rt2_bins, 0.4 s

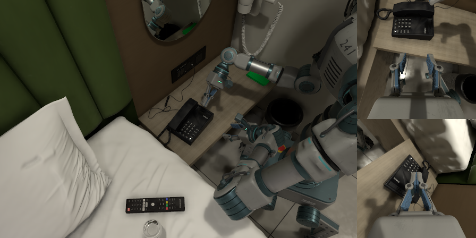R 476 -43 160, 19 75 -64, 72 34 60, 0. L 333 35 136, 69 -25 -68, -25 -96 10, 50. Base. Camera 284 625 1106, 23 -49 -84, -92 -40 -3

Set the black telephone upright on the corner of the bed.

0 128 128 128 128 128 128 255 128 128 128 128 128 128 122 142 123 128
